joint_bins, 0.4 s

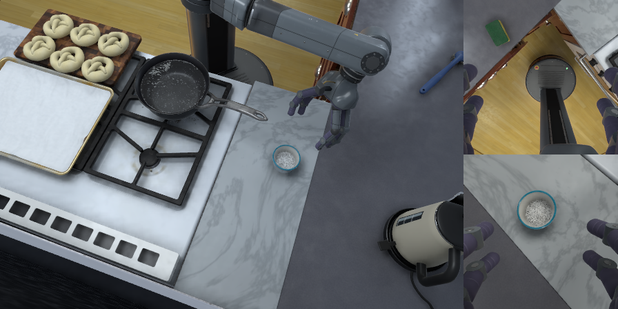R joints 92 12 -97 52 -112 99 39, 757 -109 140, 12 -48 -87, -99 -2 -12, 114, tips 22 -67 176, 22 66 176, -22 66 176, -22 -66 176. L joints 143 44 -119 97 -53 98 -44, 507 129 438, 0 0 -100, 0 -100 0, 151, tips 22 88 176, 22 -88 176, -22 -88 176, -22 88 176. Torso joints 718. Camera 1060 -547 985, -35 21 -91, 47 88 2

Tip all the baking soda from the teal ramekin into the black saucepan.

118 95 111 76 113 129 85 192 128 128 128 128 128 128 128 128 128 128 128 128 128 128 128 128 128 128 128 255 128 128 128 128 128 128 128 128 128 128 128 128 128
